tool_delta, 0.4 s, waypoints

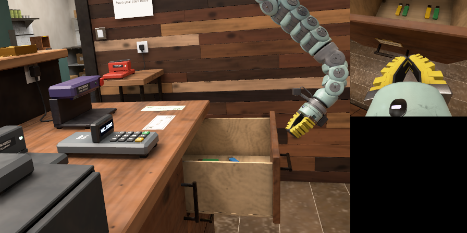R 361 373 1069, -71 70 -9, -12 1 99, 0. Camera 513, -2 26 96, 100 8 0

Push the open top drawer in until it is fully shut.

R497501505500499500500
